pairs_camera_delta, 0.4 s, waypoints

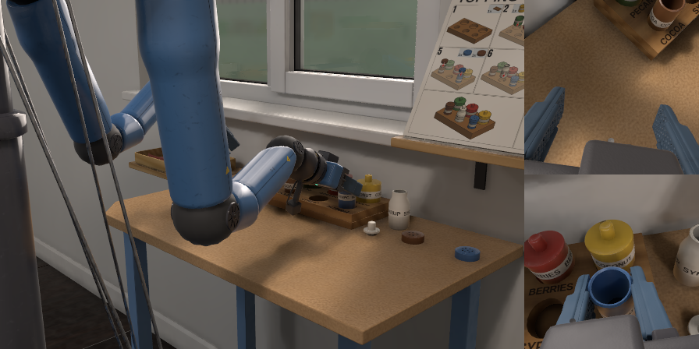R 186 27 1355, 65 29 71, 69 17 -70, 37. L -84 -65 1559, 62 78 8, -19 25 -95, 88. Base. Camera 447, -1 -97 -25

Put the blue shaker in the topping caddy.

R: position x=+0 y=+10 z=+2 rotation rx=-0.2 ry=+0.0 rz=+0.5 grip=-5 | L: position x=-1 y=+0 z=-1 rotation rx=+0.1 ry=-0.2 rz=+0.1 | base forward=+0 left=+0 turn_left=+0.0
